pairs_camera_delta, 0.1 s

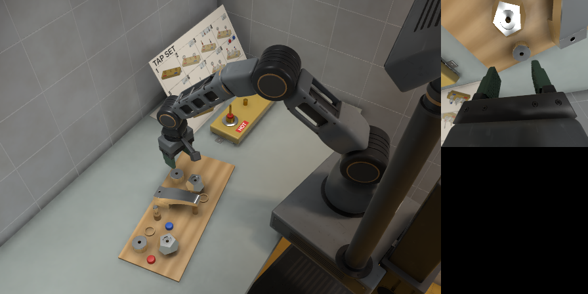R -129 29 1288, 1 66 75, -67 56 -49, 59. Base. Camera 1938, 0 -65 -76

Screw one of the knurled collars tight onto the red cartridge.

position x=-10 y=+22 z=+5 rotation rx=+0.2 ry=-4.8 rz=-4.4
